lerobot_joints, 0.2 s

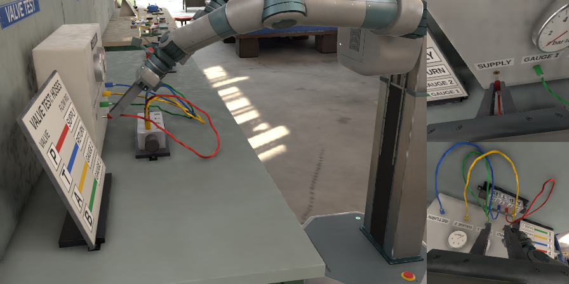R joints 105 23 -99 111 -124 69 81, 698 15 246, 67 22 -71, -31 95 0, 36. L joints 100 21 -120 74 -120 45 -104, 901 155 129, 70 1 -71, 0 -100 -1, 15. Torso joints 680. Base. Camera 805 1400 526, -14 -92 -38, -99 16 -2
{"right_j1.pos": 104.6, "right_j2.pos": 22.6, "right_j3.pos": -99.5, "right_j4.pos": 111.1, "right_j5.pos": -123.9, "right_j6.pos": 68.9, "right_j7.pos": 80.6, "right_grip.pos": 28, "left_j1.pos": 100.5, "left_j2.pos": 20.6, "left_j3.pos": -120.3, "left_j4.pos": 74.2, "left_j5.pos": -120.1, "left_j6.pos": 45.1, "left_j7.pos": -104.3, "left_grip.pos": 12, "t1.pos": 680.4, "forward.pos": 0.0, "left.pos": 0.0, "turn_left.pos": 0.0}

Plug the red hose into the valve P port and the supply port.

{"right_j1.pos": 104.5, "right_j2.pos": 22.7, "right_j3.pos": -99.5, "right_j4.pos": 111.1, "right_j5.pos": -124.0, "right_j6.pos": 68.8, "right_j7.pos": 80.7, "right_grip.pos": 28, "left_j1.pos": 99.7, "left_j2.pos": 19.3, "left_j3.pos": -120.0, "left_j4.pos": 70.3, "left_j5.pos": -118.1, "left_j6.pos": 44.0, "left_j7.pos": -107.2, "left_grip.pos": 0, "t1.pos": 680.4, "forward.pos": 0.0, "left.pos": 0.1, "turn_left.pos": 0.0}
